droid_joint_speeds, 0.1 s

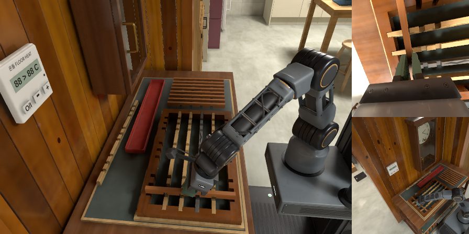R joints -39 20 98 -22 44 52, 492 287 858, 42 0 -91, 1 -100 0, 11. Torso joints 308. Camera 455 761 1488, 11 -79 -61, -99 -12 -3

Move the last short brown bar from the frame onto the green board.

[0.17, -0.19, 0.16, 0.08, -0.02, -0.22, 1.00, 0.000]
